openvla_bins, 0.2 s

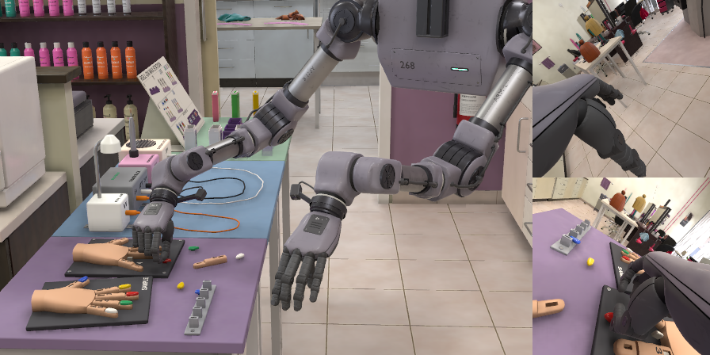R -239 191 1801, 1 100 4, -29 5 -96, 9, tips 16 30 108, 22 64 110, 5 44 74, -11 40 66, -27 37 60. L 53 194 1379, -9 97 21, 48 -14 87, 96, tips 15 12 123, 26 -105 124, 5 -106 125, -16 -106 122, -40 -102 103. Base. Camera 739, -2 -95 -30

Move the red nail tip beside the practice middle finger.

128 129 127 128 128 128 25 128 128 128 128 128 128 128 128 128 128 128 128 128 128 128 128 128 128 128 128 128 255 128 128 128 128 128 128 128 128 128 128 128 128 128 128 128 128 128 128
